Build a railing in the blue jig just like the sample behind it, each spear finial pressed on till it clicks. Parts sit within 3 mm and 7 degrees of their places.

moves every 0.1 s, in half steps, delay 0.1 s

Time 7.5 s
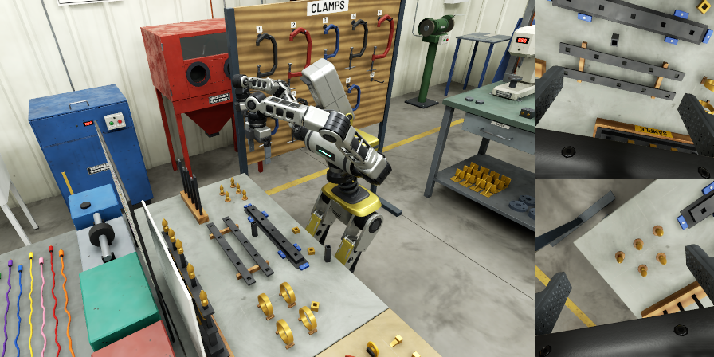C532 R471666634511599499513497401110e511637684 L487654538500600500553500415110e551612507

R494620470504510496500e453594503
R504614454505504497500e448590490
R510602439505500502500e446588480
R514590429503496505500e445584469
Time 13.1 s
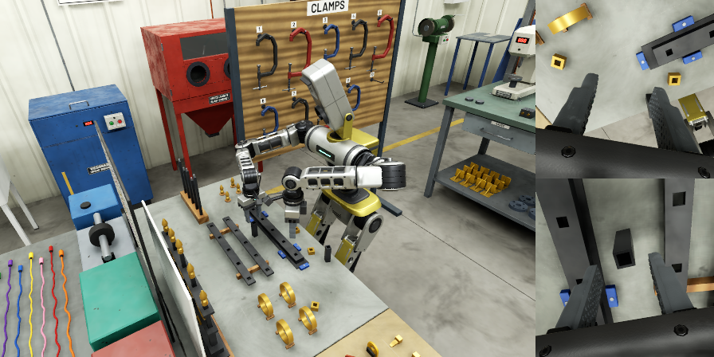C532 R476729537500600500420500440045e467683608 L515696476500600500513500599050e585632462

R500504500
R500528500500498500500
R500552500
R501552502500498500500
R500538500
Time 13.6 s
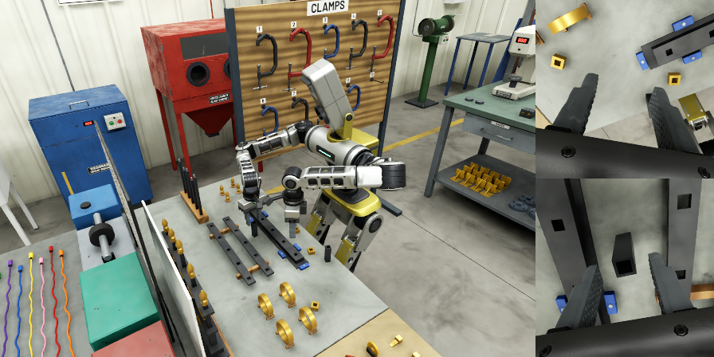C532 R476735537500600500420500439045e467686608 L515696476500600500513500599050e585632462

R500520500
hold
hold
R500500500500500500460
R500500500500500500460
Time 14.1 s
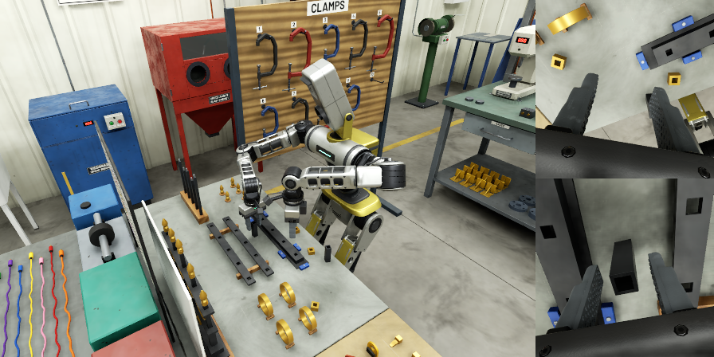C532 R476740537500600500421500439045e468688609 L515696476500600500513500599050e585632462

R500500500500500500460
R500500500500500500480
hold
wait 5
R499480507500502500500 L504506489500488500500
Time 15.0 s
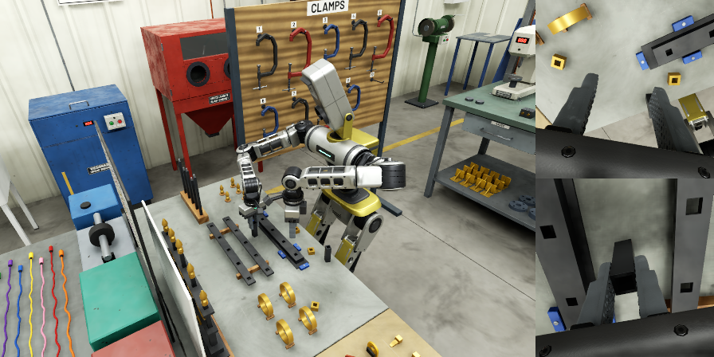C532 R476740537500600500421500439020e468688609 L515696476500600500513500599050e585632462

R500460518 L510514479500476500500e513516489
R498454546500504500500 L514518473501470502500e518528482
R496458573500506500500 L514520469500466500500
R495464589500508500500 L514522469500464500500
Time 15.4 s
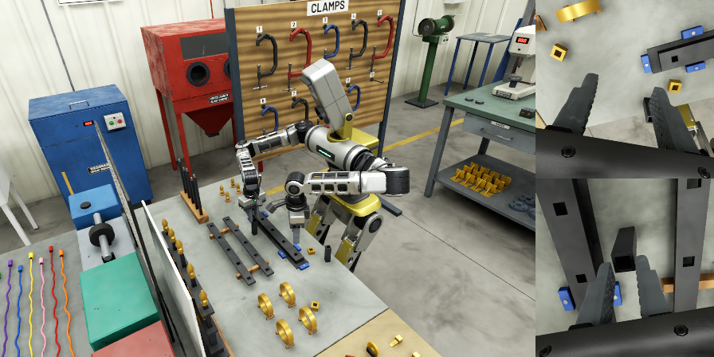C532 R476732544500600500419500441021e467685613 L518699472500600501495499600050e588635460

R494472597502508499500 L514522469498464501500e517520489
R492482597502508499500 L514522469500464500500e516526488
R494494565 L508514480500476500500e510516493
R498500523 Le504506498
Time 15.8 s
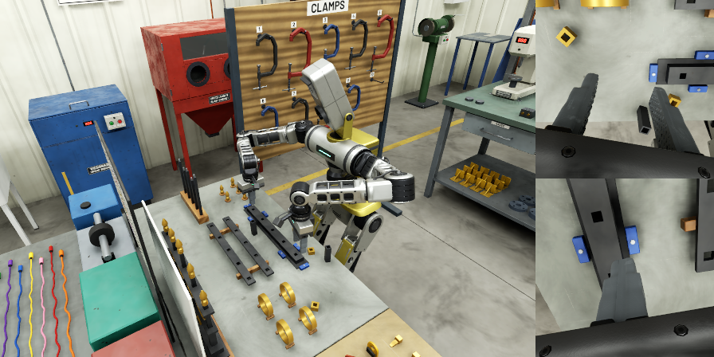C532 R474727564499600500416499446000e466682634 L521703465500600501468499595050e592640458

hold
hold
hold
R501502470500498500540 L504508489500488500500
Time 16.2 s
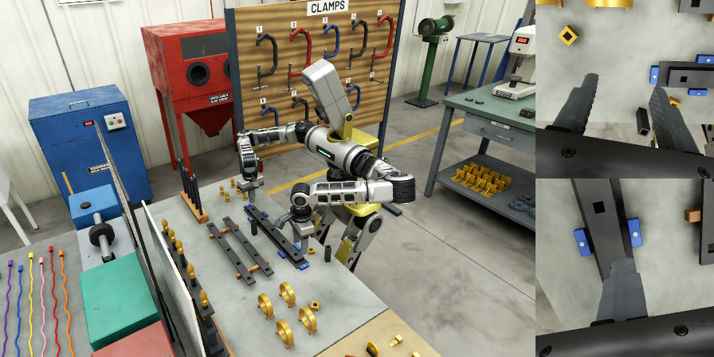C532 R474727565500600500416500446000e467681637 L521703465500600500467500594050e592641457

R503504438500496500540 L509516478500476500500
R505506415500494500539 L514520469500468500500e515524490
R504508409500494500500 L514520469500464500500e517528489
R503506416500496500500 L514520473500466500500
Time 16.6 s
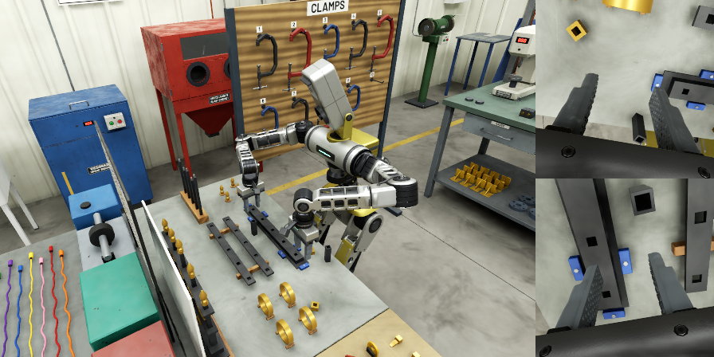C532 R475728551500600500418500443045e466682625 L523707460500600500450500586050e594643456

R503504434500496500500 L511516477500474500500
R502502463 L507508488500486500500
hold
hold
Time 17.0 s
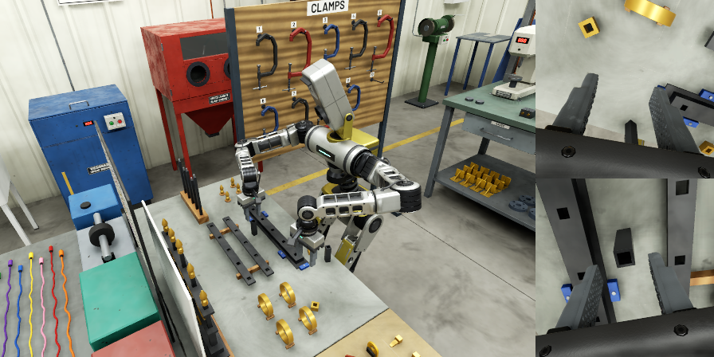C532 R476729539500600501419501441045e466683610 L525710456500600500436500577050e597646455

hold
R500528500498504501500 L500500500500500500500
R500554500498508501500
R501556502
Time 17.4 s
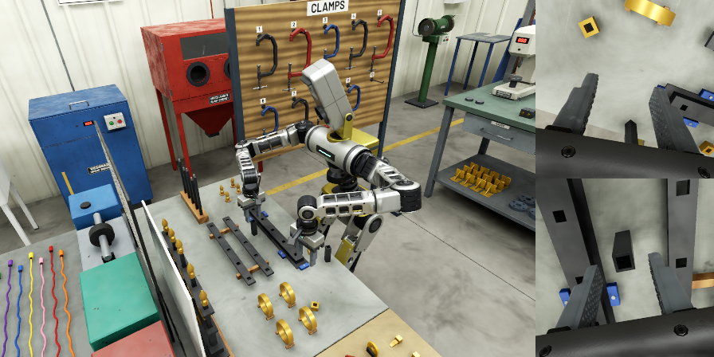C532 R476733540500600500418500443045e467684611 L525710456500600500437500577050e597646455

R500540500
R500520500
R502506499
hold
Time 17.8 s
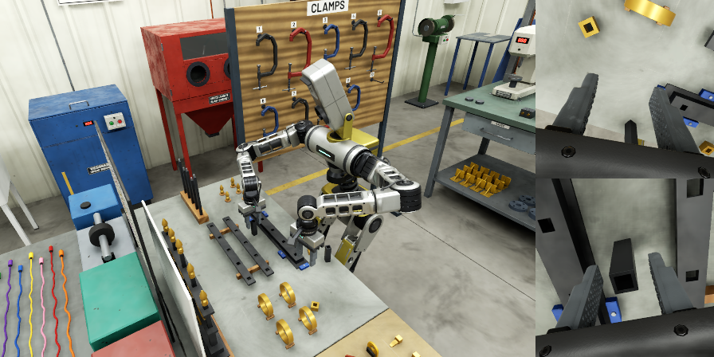C532 R476740540500600500417500444045e468688612 L525709456500600500437500577050e597646455

hold
R500500500500500500460
R500500500500500500460
R500500500500500500460
R500500500500500500481
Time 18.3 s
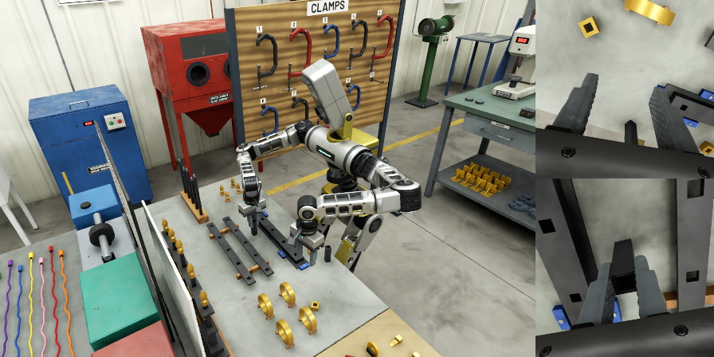C532 R476740540500600500417500444019e468688611 L525709456500600500437500577050e597646455

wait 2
R498478505 L504506489500488500500
R498458514500502500500 L507514479500476500500
R495450540 L513520471500470500500
R493454568500504500500 L514520471500466500500
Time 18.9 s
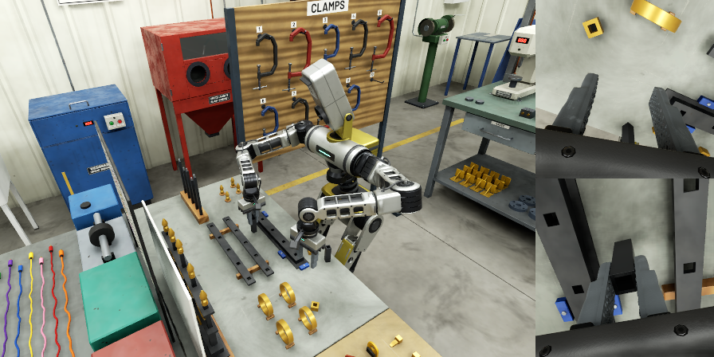C532 R475736541500600499417499444020e467686613 L526711454500600500430500571050e597647455

R492460584 L514520471500464500500e515522495
R493470590502504499500 L514522469500464500500
R495484594502504499500 L515522468500464500500
R498496595502504499500 L514520469500464500500
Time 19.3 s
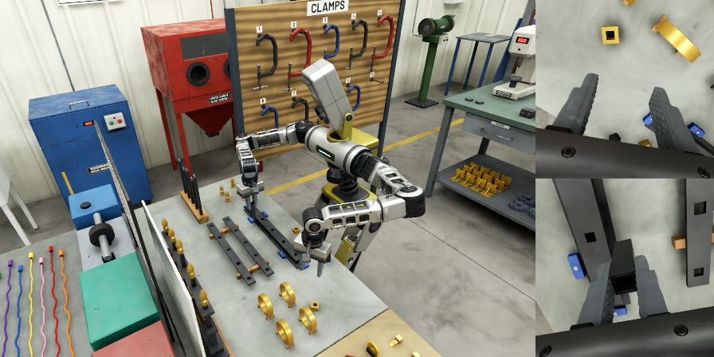C532 R474727558499600499415499447020e466682630 L529716447500600500413500550050e600651454

R500502582 L512518474500468500500
R500504563502502499500 L510516479500476500500
R500502536 L505510488500488500500
L502502495
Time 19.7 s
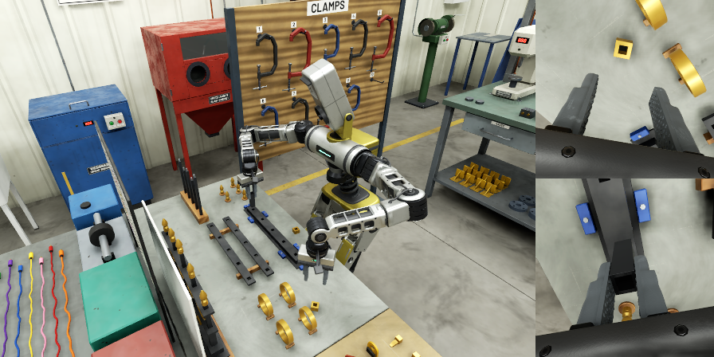C532 R473727576500600500414500448020e470680647 L532720442500600501404500528050e602653454

R500500500500500500500
hold
R500504500
R501520502497500499500
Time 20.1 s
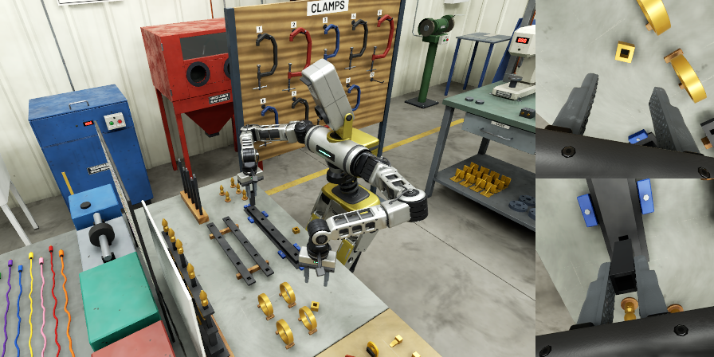C532 R473727577500600500414500449020e470680649 L532720441500600500404500527050e602653454

R501536502
R500532500
R500520500
R500510500
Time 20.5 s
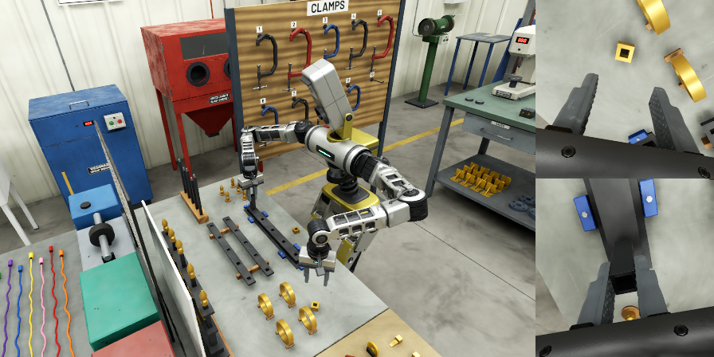C532 R473733578500600499414500449020e471682650 L532720441500600500404500527050e602653454

hold
hold
R500500500500500500510
R500500500500500500508
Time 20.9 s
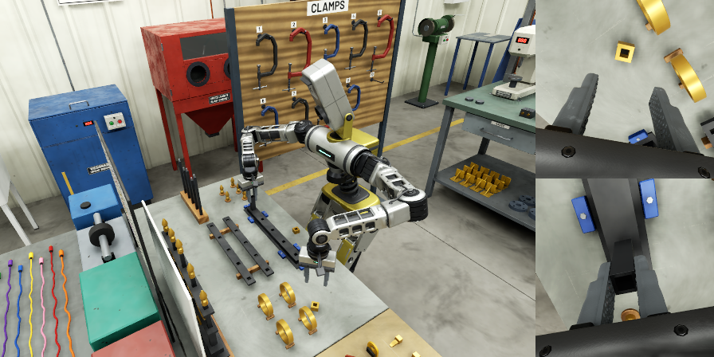C532 R473734578500600499414500449020e472683650 L532720441500600500404500527050e602653454

hold
hold
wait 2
R500478500500500500512 L500524500
R498454501500502500500 L500548500
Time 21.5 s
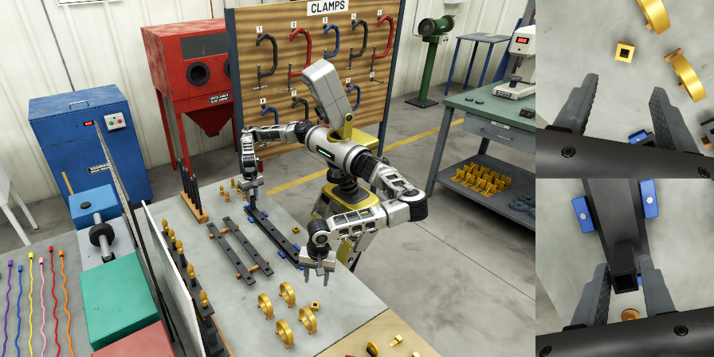C532 R473734578500600499414500449028e472683650 L532720441500600500404500527050e602653454

R495446503498512501500 L500568500499498498500e491528495
R487446504497524504500 L500576500
R478448509496530506500 L500568500
R469452513496532506500 L500550500
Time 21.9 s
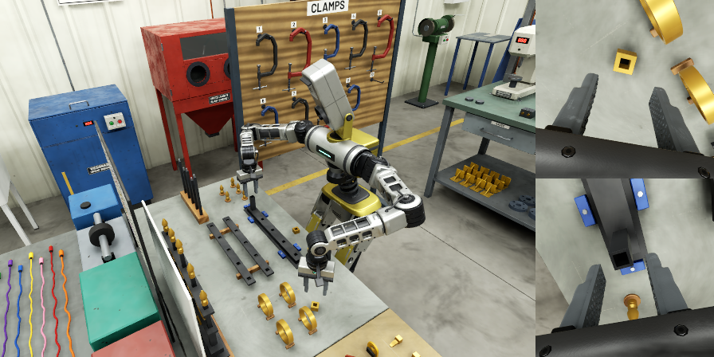C532 R472723578499600498410498457040e471679651 L532734441501600500403501526050e600658453

R462456519496534504500 L501526502
R457462521496534504500 L500508500
R454468525496532504500
R452474526496532504500
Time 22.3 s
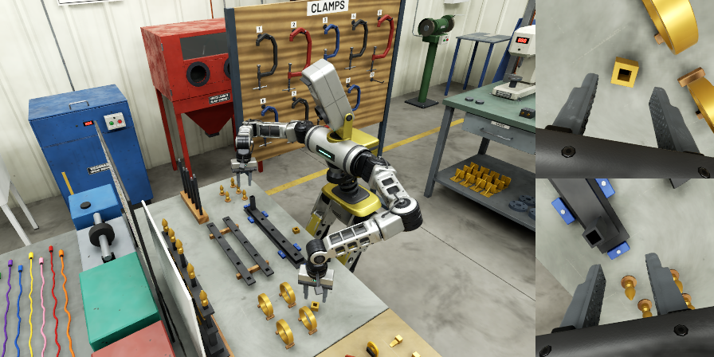C532 R464713582494600495402493481040e472675655 L532741441501600500404501526050e598661453

R456482524494528505500
R465490520495522503500
R481494512498512501500
R495498503
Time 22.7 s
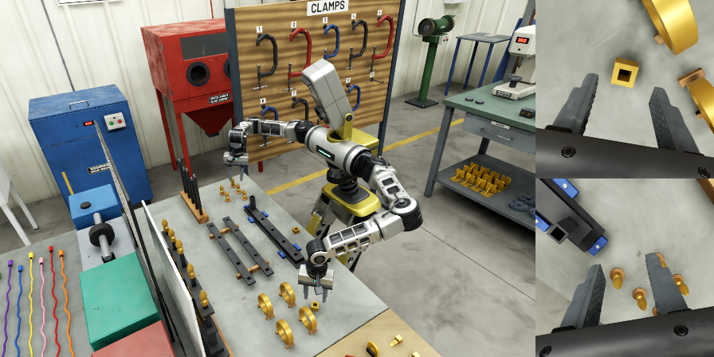C532 R454709587490599493401490503040e474673659 L532740441500600500404500526050e598661453

hold
hold
L502528499501502502500
L502554499
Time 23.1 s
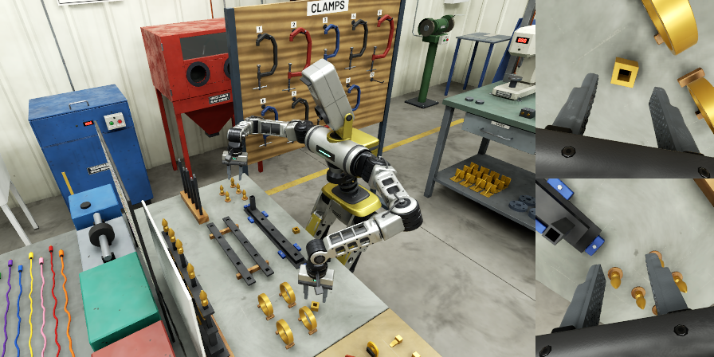C532 R454709587490599493401490504040e474673659 L532741441500600500404500526050e598661453

L502556499
L498540501
L498520501
hold
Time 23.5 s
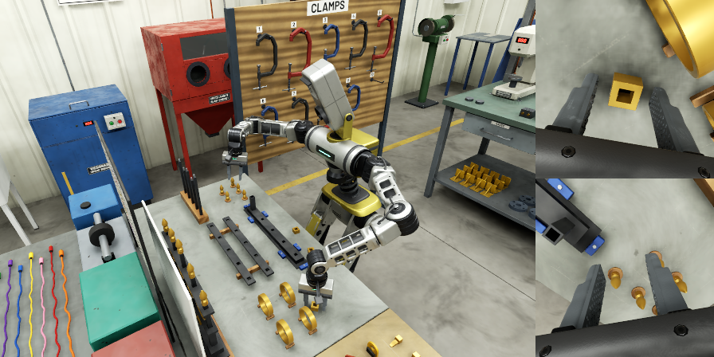C532 R454709587490599493401490504040e474673659 L532752441500600500404500527050e596664452

hold
L500500500500500500460
L500500500500500500460
L500500500500500500467
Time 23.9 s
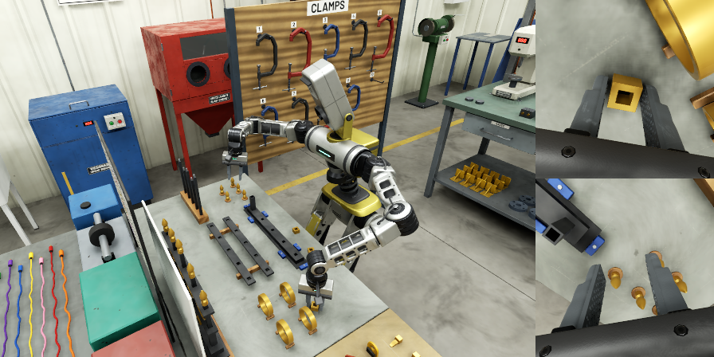C532 R454709587490599493401490504040e474673659 L532752441500600500404500527025e596665452

hold
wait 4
R483500511496512502500 L497480508500504500500
R463500520495522503500 L494462523500508500500
R452500528493528504500 L484460553498516501500
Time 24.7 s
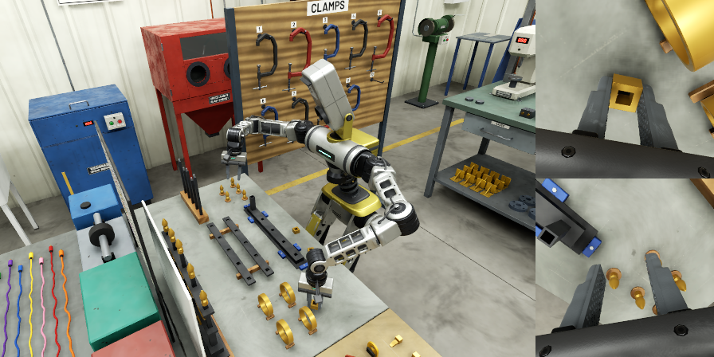C532 R451709588488599492401489510040e475673660 L531749442500600500404499529025e596664452

R444500530493534504500 L474468582499522498500e481476503
R442500531491536504500 L468472598499526498500
R443502533491534504500 L468474603500528500500
R444500532491534504500 L468476603502530499500
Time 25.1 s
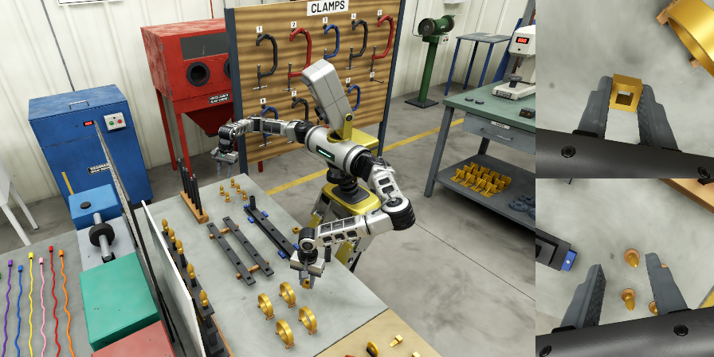C532 R439709595484598489407488535040e477673664 L525742460500600499411500545025e593660453

R444500532490534503500 L466480604502530499500
R443500533488534504500 L467484605502528499500e438480515
R443500533488534504500e507494510 L470486606500528500500
R444500530488534504500e501492502 L470490606500528500500
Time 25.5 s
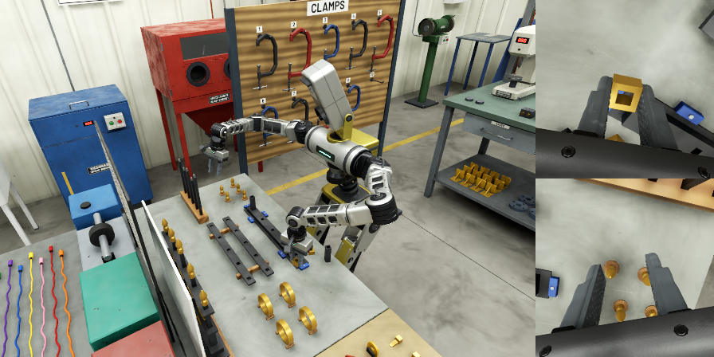C532 R426709602479597486420491559040e479673666 L518738483500600500423500564025e581657455

R444498530488534504500 L470498606503528501500
R444500532487532502500 L473504607503528501500
R444500532487532502500 L474506605500528500500
R451500527489528501500 L476508592500524500500
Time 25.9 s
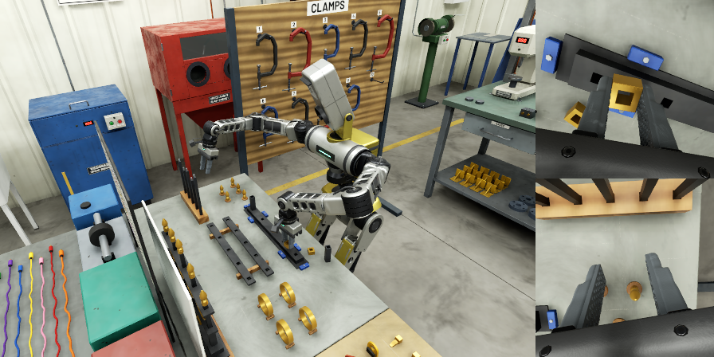C532 R413709609474595483437496578040e479672666 L511737507500600500439500579025e563655461

R461500519492522502500 L481508574500520500500
R478498511496512502500 L489502541501512502500
L497500513
hold
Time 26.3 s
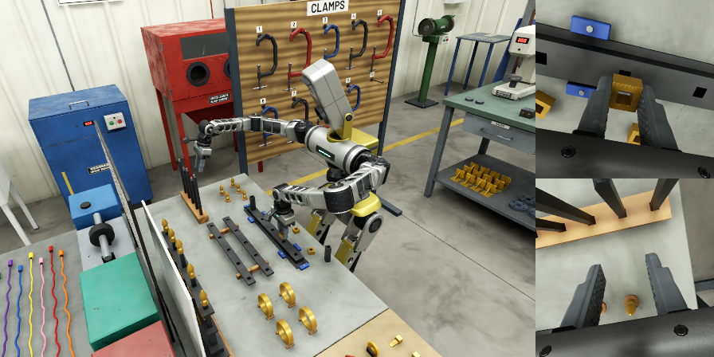C532 R406709612471594482449500586040e478672665 L508739520500600499449500586025e551656469

hold
hold
hold
L499520498
L499538498
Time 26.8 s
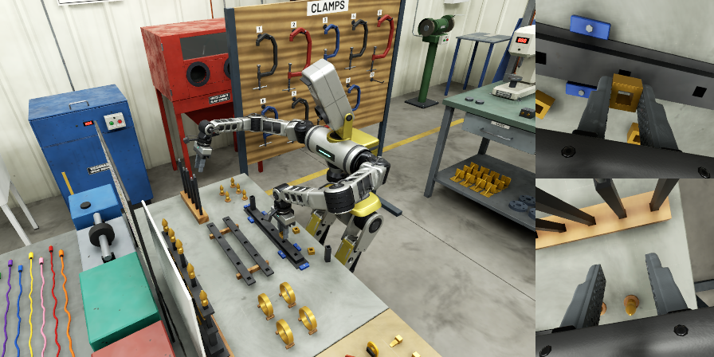C532 R407709612471594483448500586040e478672665 L508739520500600500449500586025e551656469

L500534500
L503520501
L500510500500500500500
hold
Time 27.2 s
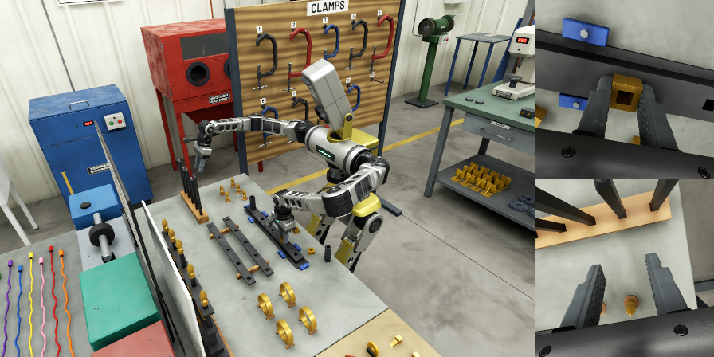C532 R407709612471594483448500586040e478672665 L508746519500600500449500586025e550660469

hold
hold
L500500500500500500525
hold
hold
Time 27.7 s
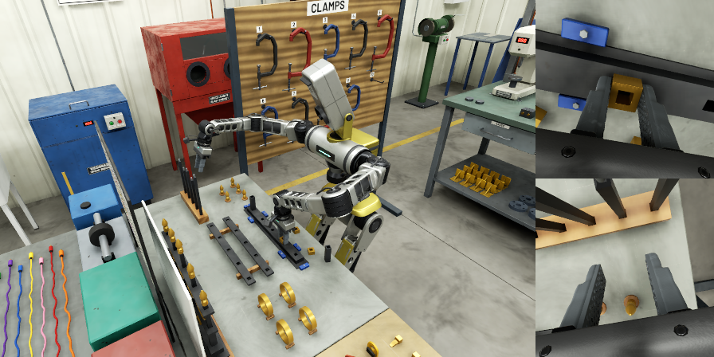C532 R407709612471594483448500586040e478672665 L508746519500600500449500586043e550660469

hold
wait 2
L502476499499502498495
L507450496501504497500
L523436484502510495500
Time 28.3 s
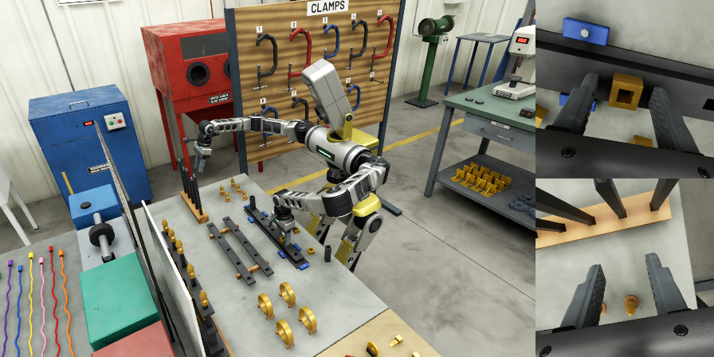C532 R407709612471594483448500586040e478672665 L508744519501600500449501586045e550659469

R500500500 L545436469502516490500
L563450456504520489500e562468467
L575468449504522489500
L583484448503520487500
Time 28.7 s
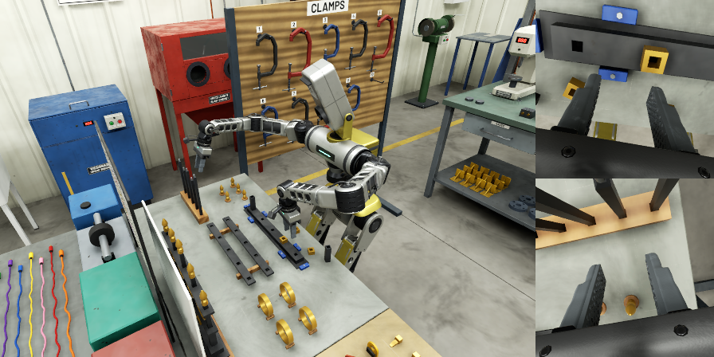C532 R406709612471594483448500586040e478672665 L517731513506600501459501591045e561652464

L586496449503520487500
L589502449504522489500
L588502452504520489500
L576502460504516489500
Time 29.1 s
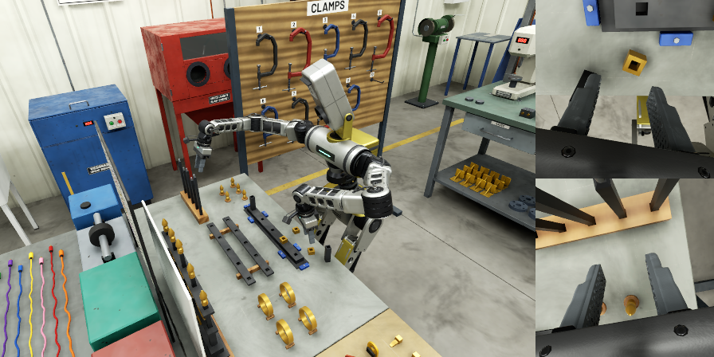C532 R406709612471594482448500586040e478672665 L536729502514599502474501597045e580653456

L559502471505514491500
L534502483502508495500
hold
hold
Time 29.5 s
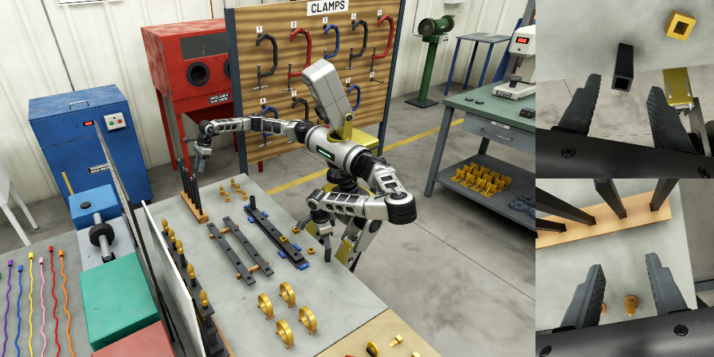C532 R407709612471594483448500586040e478672665 L549729496520598504484499599045e594655453

hold
L504528500
L510552502e492514497
L510552502
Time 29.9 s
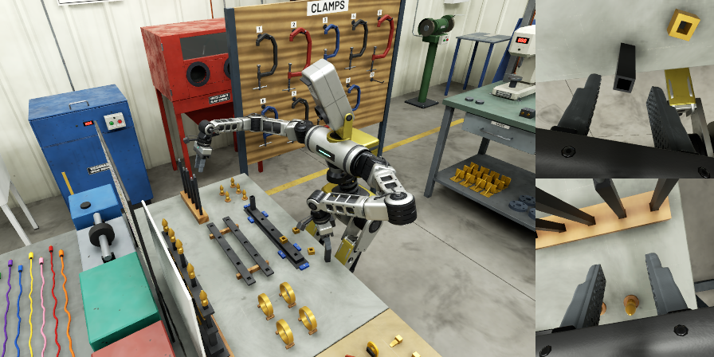C532 R407709612471594483448500586040e478672665 L549732496520598503484500599045e594656453

L507538501
L504520500
hold
L500500500
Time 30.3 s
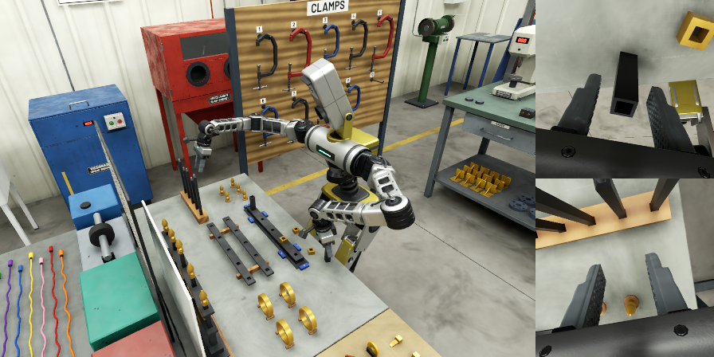C532 R407709612471594483448500586040e478672665 L551740496521598503484500599045e592659453

hold
L500500500500500500460
L500500500500500500460
L500500500500500500460
hold
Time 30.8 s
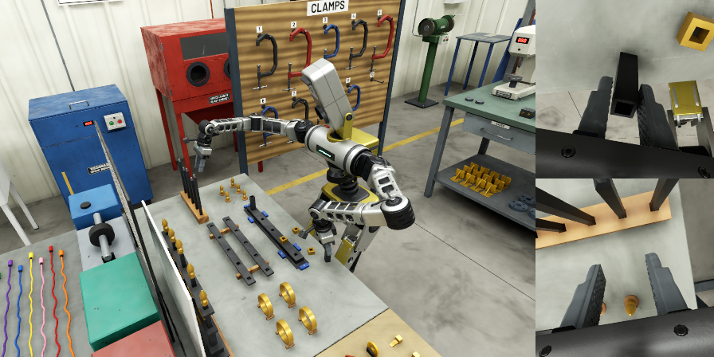C532 R407709612471594483448500586040e478672665 L551740496520598503484500599020e592659453

hold
hold
L494476501500496500500
L479452503500490500500
L450444507500480500500
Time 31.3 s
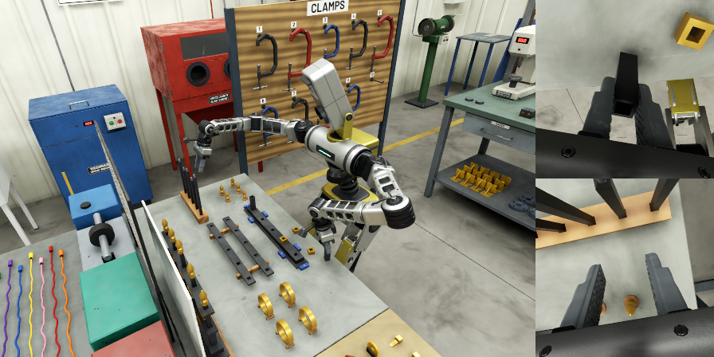C532 R407709612471594483448500586040e478672665 L550737496520598504482500598020e592658453

L421450512500470500500
L404464514500468500500e425474519
L398480515500468500500e418480525
L409492514500472500500
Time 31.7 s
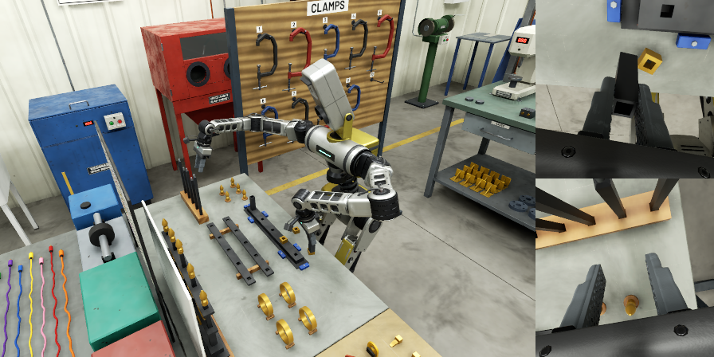C532 R407709612471594483448500586040e478672665 L532727499519598508461500592020e582653455

L426500512500478500500
L459502507501486502500
hold
L500500500
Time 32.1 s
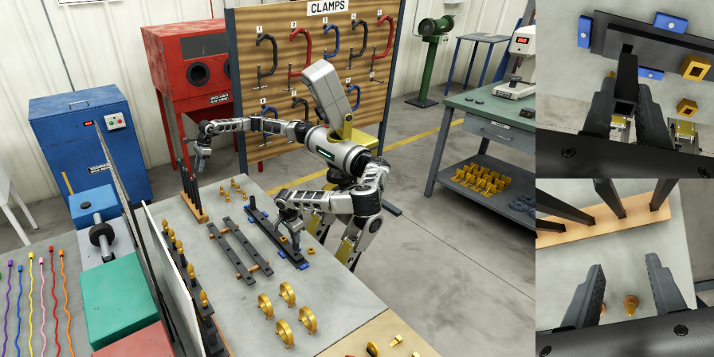C532 R406709612471594483448500586040e478673665 L519727500518598511448500586020e569652459

hold
L500502500
L502520499498502501500
L502536499
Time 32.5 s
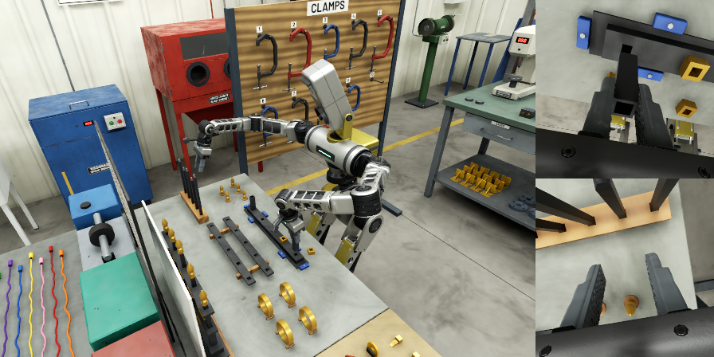C532 R406709612471594483448500586040e478673665 L519728500517598511449500586020e569653459

L500532500
L499520498
L500510500
hold
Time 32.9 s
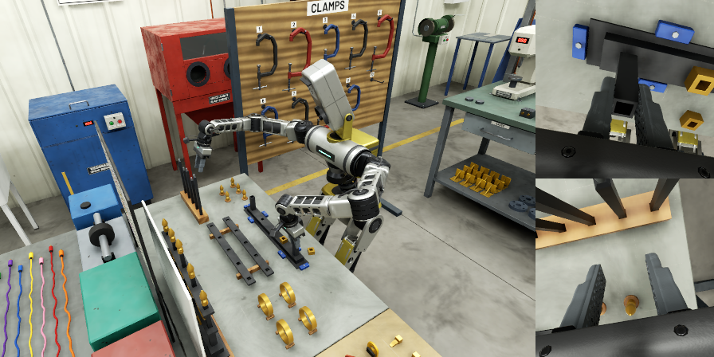C532 R407709612471594483448500586040e478673665 L519734500518598510449500586020e568655459

L500500500
hold
L500500500500500500510
L500500500500500500508
hold
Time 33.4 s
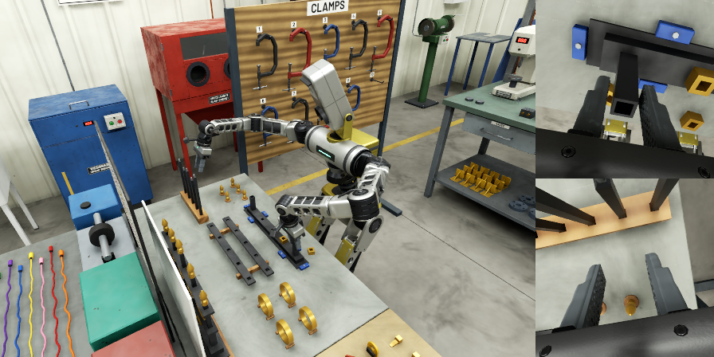C532 R407709612471594483448500586040e478673665 L519734500518598510449500586030e568656459

hold
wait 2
L500476500500500500522
L503450501498502501500
L520442508498510505500
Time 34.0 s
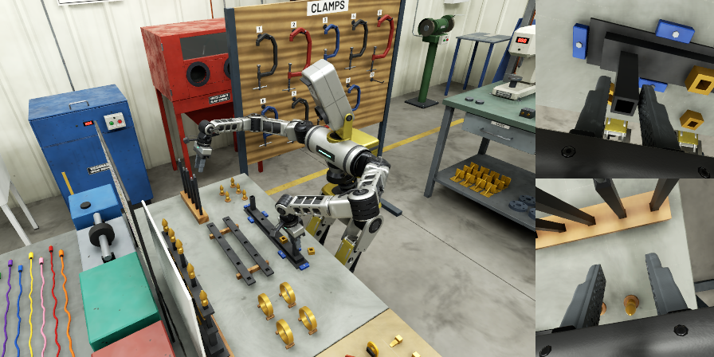C532 R406709612471594483448500586040e478673665 L519732500517598510449500586033e568655459

L537452517498520510500
L552480524497526513500
L555512526497528513500
L548548521495528513500e520512490
